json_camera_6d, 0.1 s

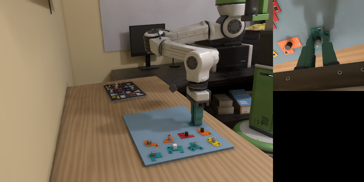R 227 108 830, 6 95 31, -14 -30 94, 19. Base. Camera 404, -6 -95 -32
{"arm": {"position": [0.227, 0.108, 0.830], "rotation": [-0.989, 0.101, -0.109, -0.135, -0.305, 0.943], "gripper": 0.019}, "base": [0.000, 0.000, 0.000]}

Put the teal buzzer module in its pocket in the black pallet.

{"arm": {"position": [0.227, 0.109, 0.830], "rotation": [-0.989, 0.100, -0.109, -0.135, -0.305, 0.943], "gripper": 0.007}, "base": [0.000, 0.000, 0.000]}
